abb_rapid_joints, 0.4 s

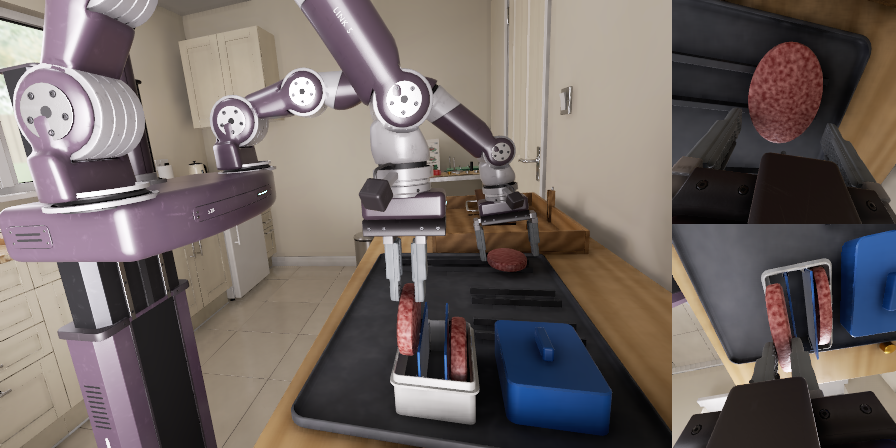R joints -10 22 40 88 -4 31 -74, 436 -127 141, -1 -3 -100, 100 -4 -1, 19. L joints 10 75 4 54 2 41 76, 622 279 53, 12 0 -99, 99 -4 12, 94. Torso joints 828. Base. Camera 477 -554 330, -28 94 -22, 96 26 -10
T_ROB_R: MoveAbsJ [-10.4,22.2,39.7,88.2,-3.7,30.6,-74.2], vmax, fine, tool0;
T_ROB_R: g_MoveTo 18.5;
T_ROB_L: MoveAbsJ [9.6,74.6,3.6,53.7,2.1,41.1,76.4], vmax, fine, tool0;
T_ROB_L: g_MoveTo 94.0;
Set_torso [828.4];
Set_base [0.0,0.0,0.0];

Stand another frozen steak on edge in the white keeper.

T_ROB_R: MoveAbsJ [-10.5,26.6,41.7,86.1,-4.5,25.6,-73.6], vmax, fine, tool0;
T_ROB_R: g_MoveTo 0.0;
T_ROB_L: MoveAbsJ [9.6,76.9,3.6,51.9,2.1,40.4,76.4], vmax, fine, tool0;
Set_base [-0.2,-0.2,0.0];
